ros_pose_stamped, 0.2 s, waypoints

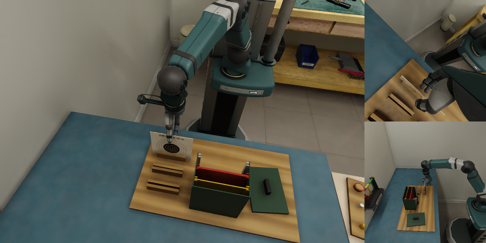R 579 -214 137, 49 3 -87, -87 4 -49, 26, tips 15 26 124, 24 67 126, 6 68 125. Base. Camera 1033 -119 757, -64 -9 -76, -17 99 3
pose: {position: {x: 0.5791, y: -0.2145, z: 0.1369}, orientation: {x: -0.671, y: 0.696, z: -0.166, w: 0.196}}
gripper: {position: 0.0260}
thumb: {thumb_x: 0.0150, thumb_y: 0.0263, thumb_z: 0.1241}
index: {index_x: 0.0241, index_y: 0.0671, index_z: 0.1255}
middle: {middle_x: 0.0062, middle_y: 0.0676, middle_z: 0.1249}
base: {forward: 0.0000, left: 0.0000, turn_left: 0.000}

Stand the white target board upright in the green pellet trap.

pose: {position: {x: 0.5792, y: -0.2145, z: 0.1372}, orientation: {x: -0.671, y: 0.696, z: -0.166, w: 0.196}}
gripper: {position: 0.0116}
thumb: {thumb_x: 0.0151, thumb_y: 0.0328, thumb_z: 0.1241}
index: {index_x: 0.0242, index_y: 0.0571, index_z: 0.1251}
middle: {middle_x: 0.0062, middle_y: 0.0604, middle_z: 0.1249}
base: {forward: -0.0006, left: 0.0000, turn_left: 0.000}
